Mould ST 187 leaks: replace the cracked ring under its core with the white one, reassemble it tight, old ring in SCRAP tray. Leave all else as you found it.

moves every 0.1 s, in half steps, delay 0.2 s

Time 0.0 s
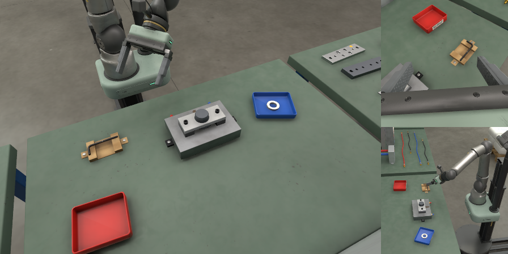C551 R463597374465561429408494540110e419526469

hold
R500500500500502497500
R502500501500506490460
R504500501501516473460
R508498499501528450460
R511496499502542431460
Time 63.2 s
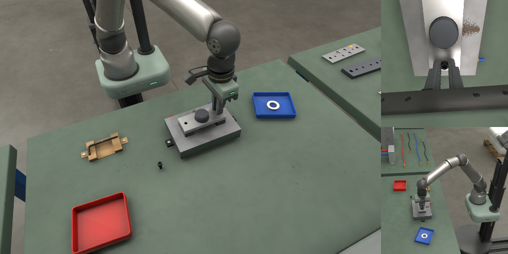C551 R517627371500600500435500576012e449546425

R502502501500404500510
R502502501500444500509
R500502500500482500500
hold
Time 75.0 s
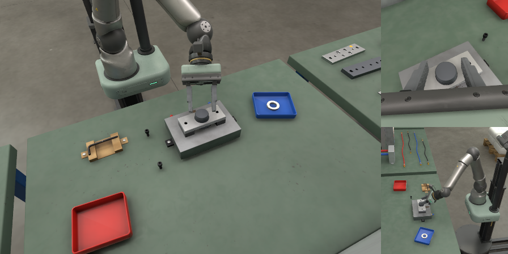C551 R506622364501558419400500499056e442534446

R499506502
hold
hold
R500500500500500500460
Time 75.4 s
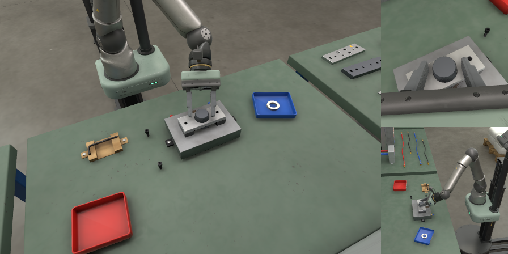C551 R506625364501558419400500499056e443535445

R500500500500500500460
R500502500502500501460
hold
R500500500500500500500
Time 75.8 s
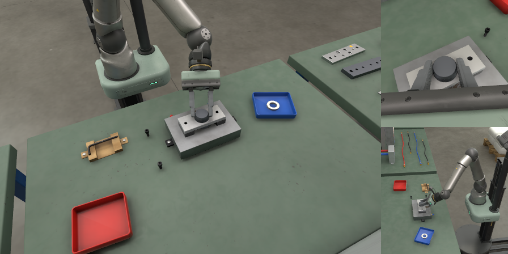C551 R506625364501558419400500499040e443535445

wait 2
R500494500
R500484500
R500460500
R501440498
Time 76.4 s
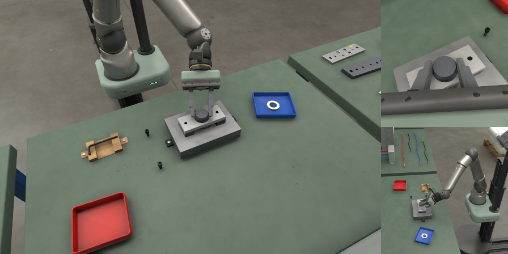C551 R506625364501559419400500499040e443534445

R502446494
R508460486
R520480465
R532500442
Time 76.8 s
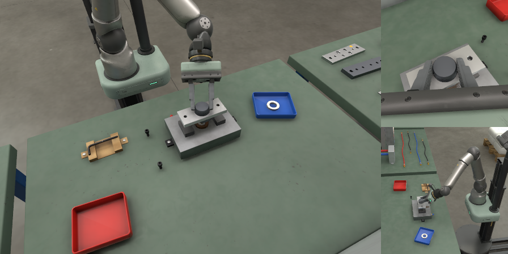C551 R506616362500559419400500499040e439533448

R541516420
R548520411
R551526408
R551532408
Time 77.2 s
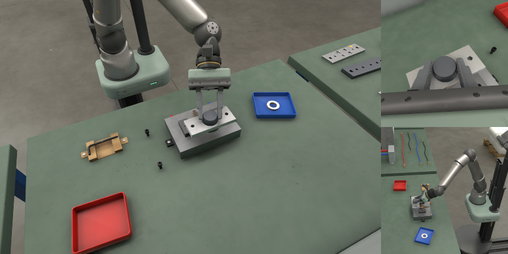C551 R513617348500559419400500500040e448540436

R548538408
R549542409
R545542418
R537536432
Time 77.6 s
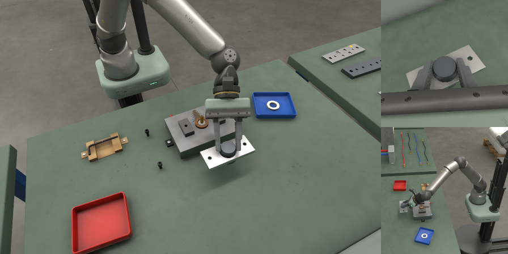C551 R524626327500559419400500500040e459555420

R523524457
R513516480
R506508495
R503506500
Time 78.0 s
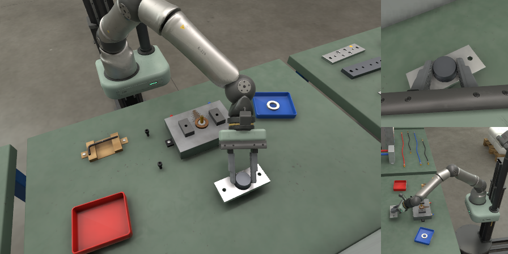C551 R531635314500559419400500500040e465566413

R499504502
hold
hold
R499500502498500499516
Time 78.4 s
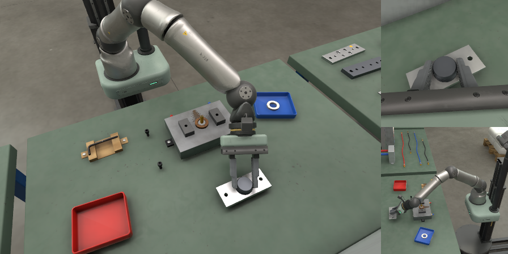C551 R531637313501559419400500499040e465567412

hold
hold
hold
hold
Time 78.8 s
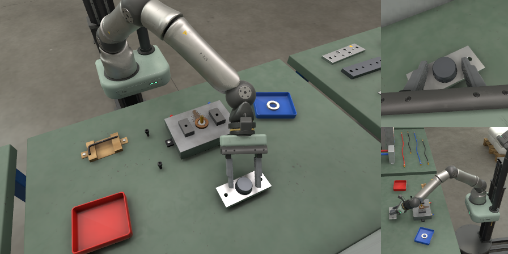C551 R531637313501558419400501499056e465567413

hold
hold
hold
R500496500
R500490500
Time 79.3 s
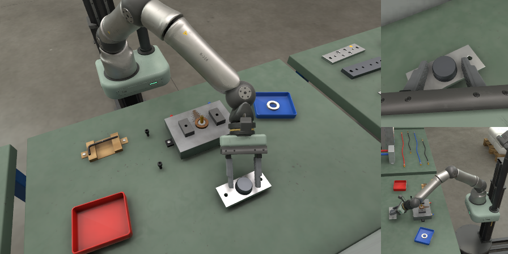C551 R531637313501558419400500499056e465567412

R500478500
R500470500
R496466505502504501500
R491468516504510501496
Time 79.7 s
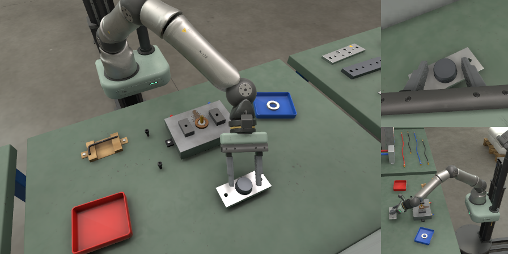C551 R531633313501558419400501499056e465565413

R480468540510522497500
R467464560514534495500
R455456579512546497500
R449456592513556500500
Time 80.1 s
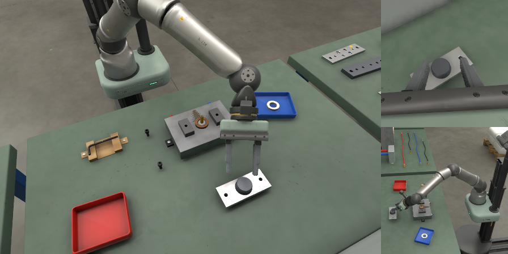C551 R527625321489563423401502515052e463561417

R447462598509560502500
R446472597505562504500e511490526
R445490599498562506500
R446508597494560508500
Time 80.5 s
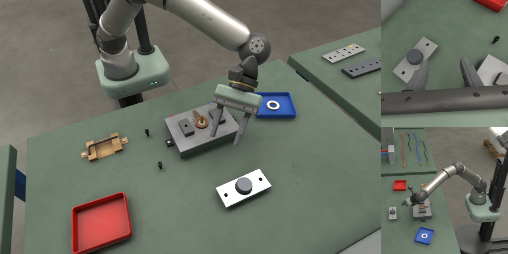C551 R516617342459568439417500555052e465556424

R453526588491552511500
R461536574490544513500
R474532548493530510500
R485522526496516505500
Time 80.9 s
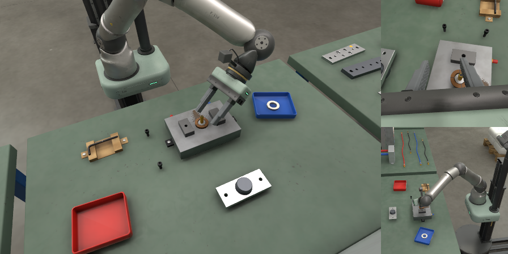C551 R506622361434561456444500583052e469556428

R493514510
R499510504
hold
R500502500
